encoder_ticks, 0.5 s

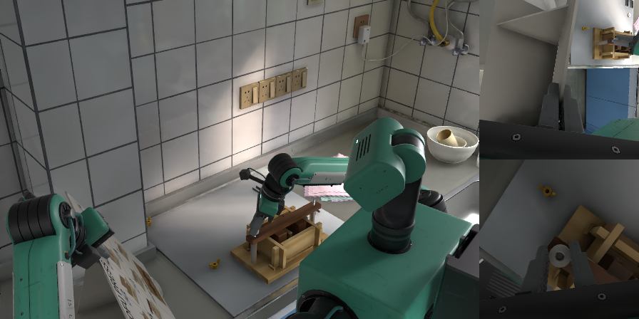R joints 64 52 -60 128 -109 89 34, 509 -178 151, 30 22 -93, 58 -82 -1, 25. L joints 109 82 -69 112 -51 91 28, 441 365 430, 24 -57 -78, -31 -81 50, 3. Torso joints 585. Base. Camera -224 778 1048, 55 -67 -49, -77 -64 1
2778,2638,1369,3506,805,3055,2438,25,3289,2984,1263,3318,1463,3085,2367,3,585,0,0,2048

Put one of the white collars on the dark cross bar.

2758,2642,1361,3506,782,3035,2434,0,3288,2984,1263,3317,1465,3085,2367,0,585,0,0,2048
